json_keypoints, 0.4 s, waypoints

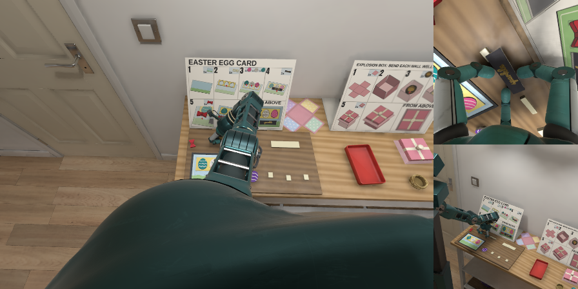R 498 -197 15, 5 8 -100, 7 -99 -8, 44, tips 0 -30 137, 26 15 137, -26 15 136. Base. Camera 91 -21 811, 44 -15 -88, -32 -95 0
{"arm": {"points": [492.3, -206.3, 134.5, 496.1, -164.9, 17.5, 500.4, -228.4, 12.6], "thumb": [0.0, -30.1, 136.9], "index": [26.1, 15.0, 136.6], "middle": [-26.4, 15.3, 136.5]}, "base": [0.0, 0.0, 0.000]}

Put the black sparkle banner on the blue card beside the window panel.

{"arm": {"points": [492.2, -206.5, 134.5, 496.6, -173.8, 16.8, 499.7, -219.9, 13.3], "thumb": [0.0, -23.1, 136.9], "index": [19.8, 11.7, 136.6], "middle": [-19.5, 11.2, 136.5]}, "base": [-0.2, 0.0, 0.000]}
